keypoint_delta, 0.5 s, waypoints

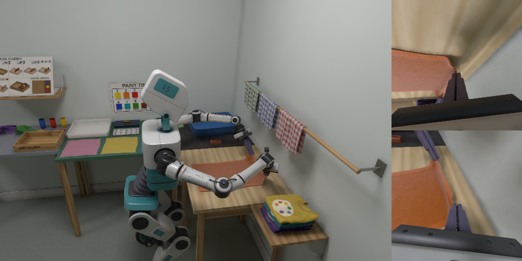R 463 960 1381, 24 76 60, 95 -5 -31, 3. L 416 959 1624, 44 77 -47, 77 -5 63, 2. Base. Camera 1024, 1 44 90, 100 -2 0

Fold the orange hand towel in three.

R457464489495503497488499507 L458463490490501491493504503 B500500500
